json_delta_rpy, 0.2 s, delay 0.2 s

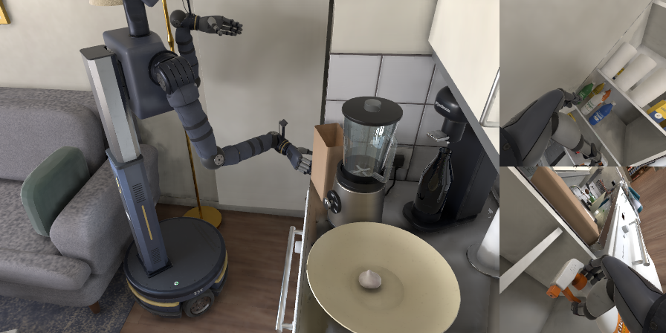R 533 -471 879, 74 -64 -20, -66 -75 0, 53, tips 13 13 124, 20 83 125, 4 80 125, -12 76 122, -27 77 109. L 438 -3 1310, 24 -93 -27, -97 -25 1, 96, tips 15 12 123, 21 -106 124, 4 -106 125, -13 -107 122, -28 -104 102. Camera -331 -1328 1728, 43 69 -59, 83 -56 -5

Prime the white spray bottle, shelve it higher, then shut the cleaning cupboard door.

{"right": {"position": {"x": -9.9, "y": 13.9, "z": 6.9}, "rotation": {"roll": -0.1, "pitch": -0.2, "yaw": 0.4}, "grip": 0.40}, "left": {"position": {"x": -0.2, "y": 0.5, "z": 0.1}}}
